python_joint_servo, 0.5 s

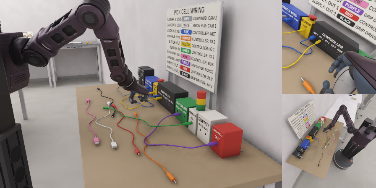R joints 35 127 -93 126 -6 -24 148, 219 -517 69, 23 10 -97, 55 -83 5, 11, tips 14 23 91, 14 56 92, 5 37 62, -9 34 56, -18 33 50. Torso joints 659. Base. Camera -741 -680 417, 94 15 -30, 15 -99 -2
arm.servo_j([0.615, 2.222, -1.620, 2.202, -0.103, -0.422, 2.578])
arm.gripper.move(0.011)
arm.move_thumb(0.014, 0.023, 0.091)
arm.move_index(0.014, 0.056, 0.092)
arm.move_middle(0.005, 0.037, 0.062)
arm.move_ring(-0.009, 0.034, 0.056)
arm.move_little(-0.018, 0.033, 0.050)
torso.move(0.659)
base.move(0.000, 0.000, 0.000)

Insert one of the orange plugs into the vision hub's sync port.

arm.servo_j([0.914, 2.222, -1.845, 2.246, -0.008, -0.519, 2.600])
arm.move_thumb(0.014, 0.022, 0.091)
arm.move_ring(-0.009, 0.034, 0.055)
arm.move_little(-0.017, 0.033, 0.050)
